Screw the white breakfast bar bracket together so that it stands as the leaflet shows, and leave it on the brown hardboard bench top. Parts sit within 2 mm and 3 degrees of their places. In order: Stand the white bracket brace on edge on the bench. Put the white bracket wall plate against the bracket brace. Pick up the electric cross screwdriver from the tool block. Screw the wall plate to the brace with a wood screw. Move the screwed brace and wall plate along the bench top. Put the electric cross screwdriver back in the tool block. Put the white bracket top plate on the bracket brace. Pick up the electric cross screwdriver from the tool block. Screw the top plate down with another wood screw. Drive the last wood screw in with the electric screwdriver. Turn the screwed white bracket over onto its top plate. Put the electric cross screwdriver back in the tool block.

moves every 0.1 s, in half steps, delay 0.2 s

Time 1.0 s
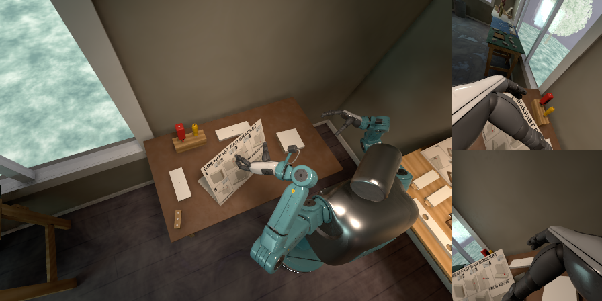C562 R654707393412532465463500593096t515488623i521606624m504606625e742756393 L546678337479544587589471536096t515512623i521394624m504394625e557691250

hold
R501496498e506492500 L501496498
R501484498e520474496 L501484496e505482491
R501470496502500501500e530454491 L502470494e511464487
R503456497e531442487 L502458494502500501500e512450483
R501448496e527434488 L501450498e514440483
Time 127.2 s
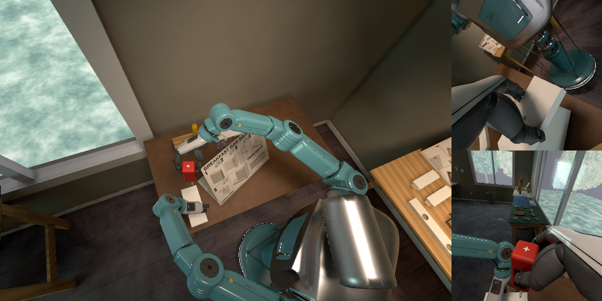C562 R489674314499583444400501502035t512522624i519572626m503573626e578667348 L490751295494599516400496492073t514493625i521403626m504408626e506681235

L500500500
L500500500500498500500
L500502500500494500500
L502500501500490500500e492506485
L502500501500488500500e492502485
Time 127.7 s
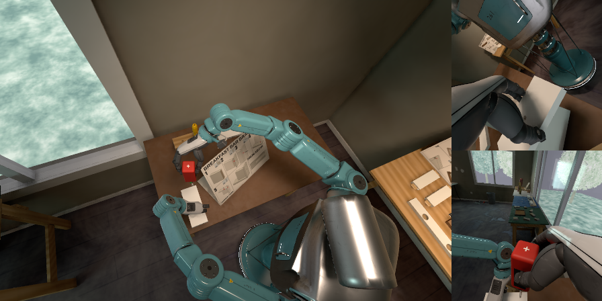C562 R489674314499583444400500502035t512522624i519572626m503573626e578667348 L490751295494598516401496491072t515493625i521403626m504408626e506681235

L503500499500488500500
L503500499500488500500
L502500501500488500500
L502500501500488500500
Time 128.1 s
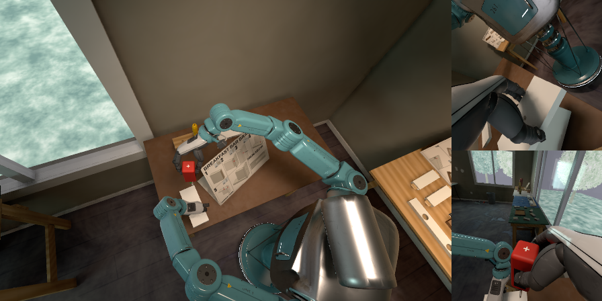C562 R489674314499583444400501502035t512522624i519572626m503573626e578667348 L490751296492598516402496481072t515493625i521403626m504408625e504680231

L502500501500488500500
L502500501498488499500
L504500501498488499500
L503500499500488500500
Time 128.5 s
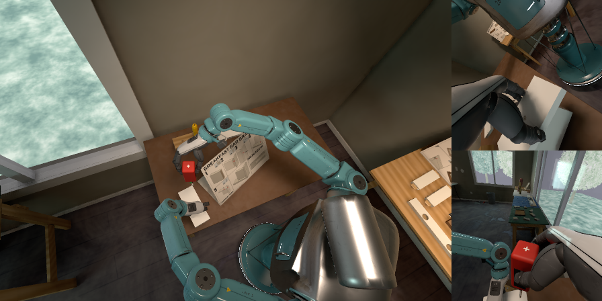C562 R489674314499583444400500502035t512522624i519572626m503573626e578667348 L491751296491598516404496474072t515493625i521403626m504408625e504679229

L503500499500488500500
L503500499500492500500
hold
hold
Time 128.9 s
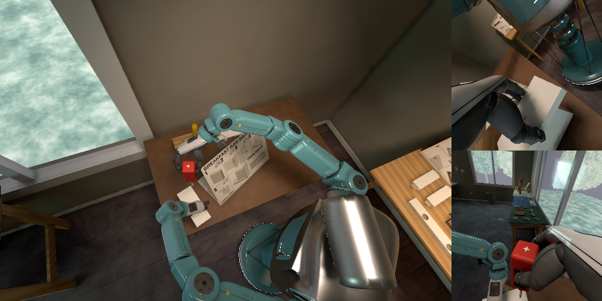C562 R489674314499583444400500502035t512522624i519572626m503573626e578667348 L491751296490598514406496465072t515493625i521403626m504408625e503678226

L500500500500498500500
hold
L500500500500496500500
hold
hold
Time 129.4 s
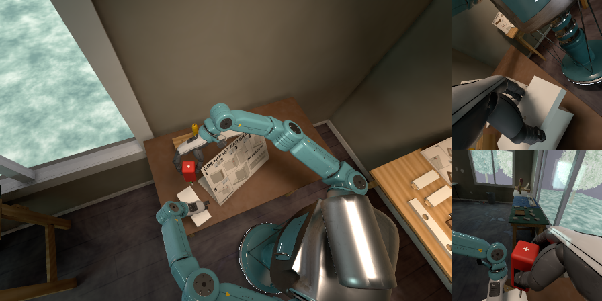C562 R489674314499583444400500502035t512522624i519572626m503573626e578667348 L491751296490598515407496464072t515493625i521403626m504408625e503678225

L500500500500498500500
hold
hold
L500502500t503464494i500518502m500515499
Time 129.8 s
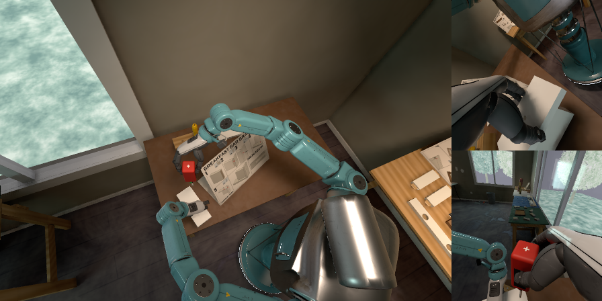C562 R489674314499583444400500502035t512522624i519572626m503573626e578667348 L491751296490598515407496462072t515493625i521403626m504408625e503678225

Lt501487500i500506501m500505500
Lt500501500i500499500m500499500
Lt500501500i500499500m500499500
Lt500501499i500498500m500498500
Lt500501500i500499500m500498500
Lt500505499i500496499m500494500
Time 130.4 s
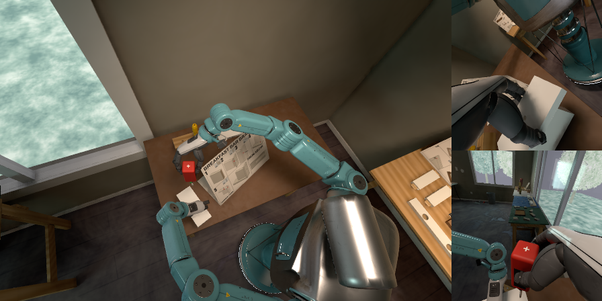C562 R489674314499583444400500502035t512522624i519572626m503573626e578667348 L491751296490598515408496462078t515496625i521400626m504406625e503678225

Lt501512499i500495499m500490500
Lt501514499m500490500
Lt500510500
Lt500503500
Lm500501500
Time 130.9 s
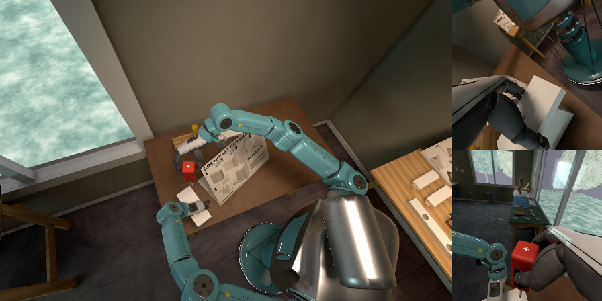C562 R489674314499583444400500502035t512522624i519572626m503573626e578667348 L491752296490598514408496462096t515509623i521396625m504395626e503678225

Lm500503500
hold
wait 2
R502520488 L506478495
R502544475 L510456488502498501500i501500500
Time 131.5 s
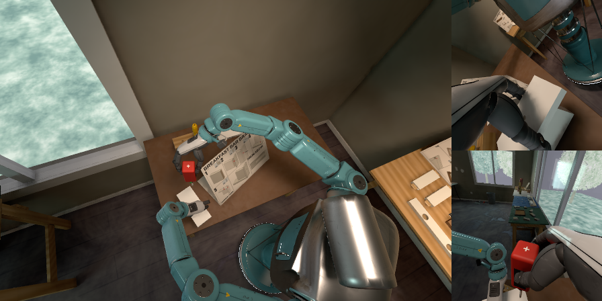C562 R489674314499583444400500502035t512522624i519572626m503573626e578667348 L491751296490598514408496462096t515509624i521396625m504397626e503678225

R502568461 L524456470514498502500i500501501
R503580453499498502500 L539468449526498504500
R504588447 L549478438534500505500
R505584451 L554482435537500503500
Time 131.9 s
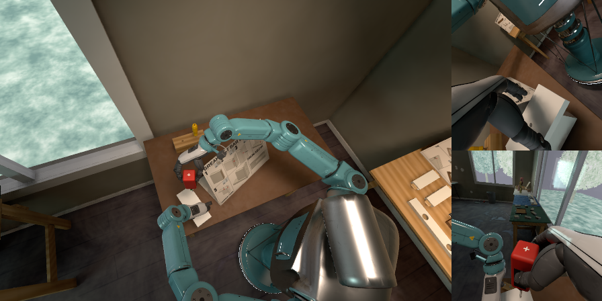C562 R489687307499583444400500501035t512522624i519572626m503573626e579675352 L496744290488596523408498461096t515509624i521398625m504397626e502671211

R503570470 L556486436537498503500
R502550488 L555488438539498504500
R501526498 L552494441538498506500
L546502447536498507500
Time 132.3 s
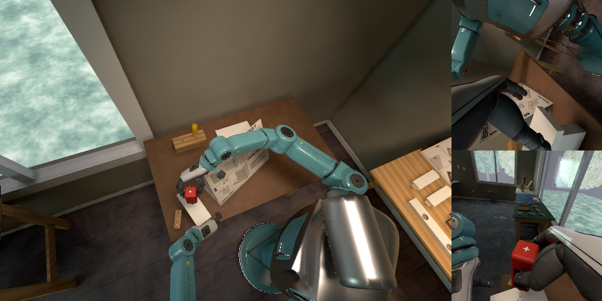C562 R490701300499583444400500501035t512522624i519572626m503573626e579682353 L505740279484588545409504460096t515509624i521397625m504397626e503672189

L536516461534496511500
R500498500 L524532476534492513500
R500498500 L509548492531488516500
L496560507527486519500
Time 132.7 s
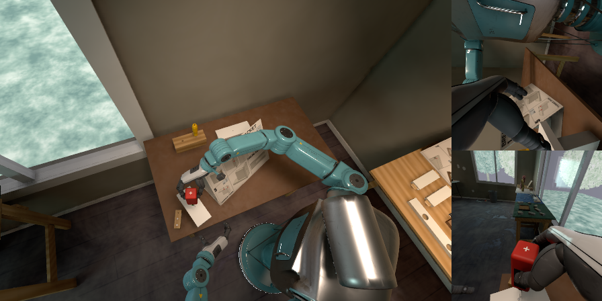C562 R490703299499583444400500501035t512522624i519572626m503573626e579684354 L514742270476569568410509458096t515509624i521397625m504397626e512684164

L486566517523486520500e504562501
L482568524519484519500e500566513
L478568529517484518500
L478568531515486519500
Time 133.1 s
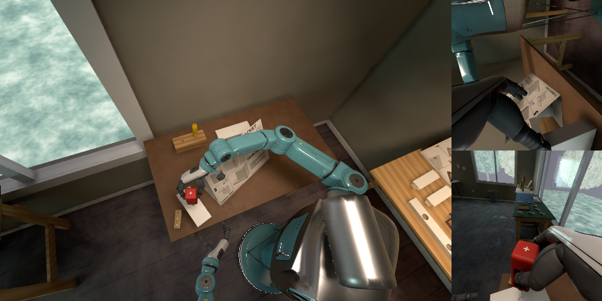C562 R490703299499583444400500501035t512522624i519572626m503573626e579684354 L511755273460552575414506450096t515509624i521397625m504397626e514696163

L477570533515484519500
L478560529514486517500
L483548522511488512500
L489528513508492507500e522546511
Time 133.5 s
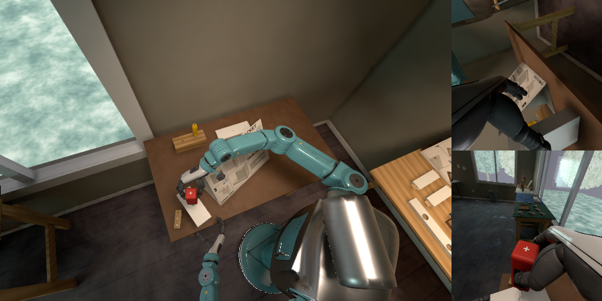C562 R490703299499583444400500501035t512522624i519572626m503573626e579684354 L506769279446539575419501441096t515509624i521397625m504397626e519717166

L496512505e509518505
hold
hold
R503506499 L488506517t500496501i500503501m500501500
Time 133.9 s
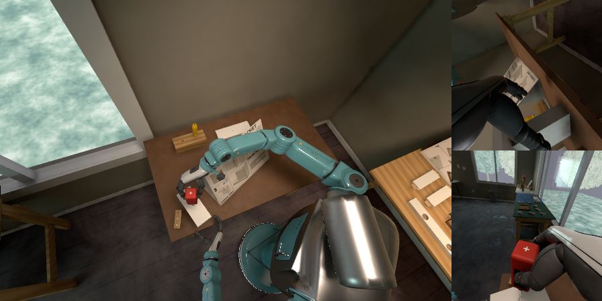C562 R490703299499583444400500501035t512522624i519572626m503573626e579684354 L504772281443534574421500439096t515509624i521397625m504397626e522723167

R503512497 L475514534499500502500t500490501i500509501m500507500
R501510498 L468516542t500486501i500513500m500511500
L471516539t500488500m500511500
L475514534t500490500i500509500m500512500
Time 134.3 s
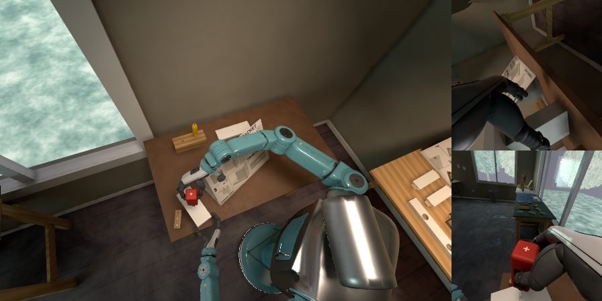C562 R490705299499583443400500501035t512522624i519572626m503573626e580685354 L500774287442534574421500439081t515500625i521407626m504403626e520725173

L479512527t500489500i500511500m500512500
L487508515t500495500i500510500m500512500
Lt500497500i500503500m500505500
L500500500t500498500i500502500m500504500
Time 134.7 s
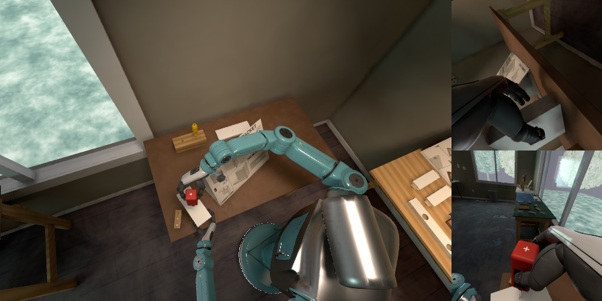C562 R490705299499583444400500501035t512522624i519572626m503573626e580685354 L496777292442534574421500439054t515488625i521420626m504418626e518727180

Lt500497500
Lt500501500m500501500
Lt500489499i500509499m500505499
Lt500496500i500505500m500505500
Lt500495500i500505500m500505500
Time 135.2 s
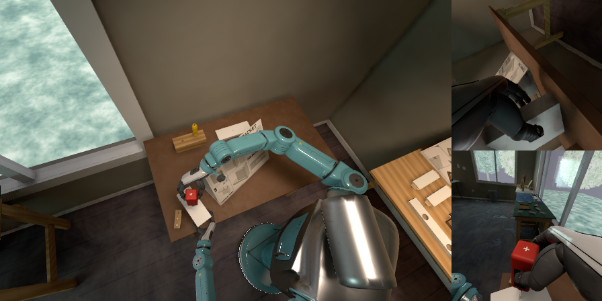C562 R490705299499583444400500501035t512522624i519572626m503573626e580685354 L496777292442534574421500439050t516486625i521421626m504421626e518727180

Lt500496500i500504500m500505500
Li500505500m500505500
Lt500495500i500505500m500505500
Lt500495500i500505500m500505500
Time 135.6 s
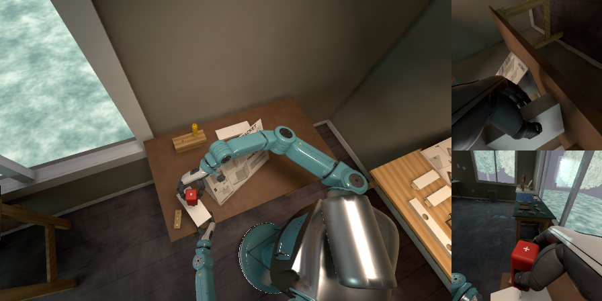C562 R490705299499583444400500501035t512522624i519572626m503573626e580685354 L496777292442534574421500439036t516479625i521429625m504428625e518727180

Lt499500500i500505500m500505500
Li500501500m500502500
Lt501481495i500511497m500505498
Lt503464487i499520492m500509496
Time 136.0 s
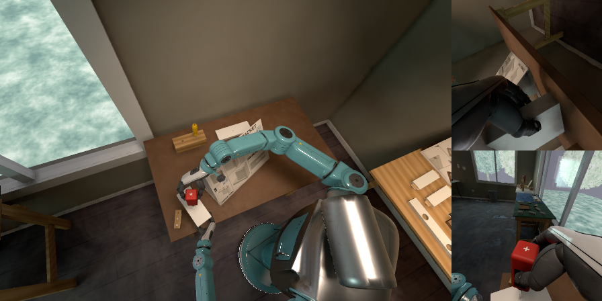C562 R490705299499583444400500501035t512522624i519572626m503573626e580685354 L496777292442534574421500439030t515478625i521433626m504433626e518727180

Lt505455479i499527488m500514494
Lt505457480i499527488
Lt505457480i498528488m500515494
hold
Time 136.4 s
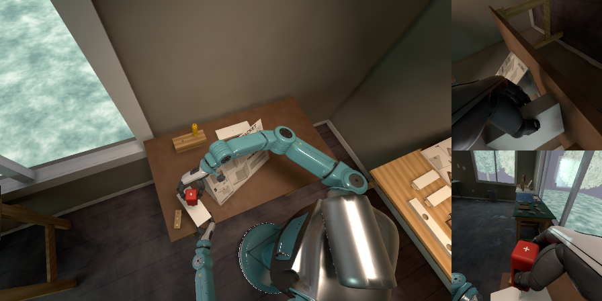C562 R490705299499583444400500501035t512522624i519572626m503573626e580685354 L496777292442534574421500439026t515475624i524435625m504434625e517727180

hold
hold
hold
R504500501
R506502502
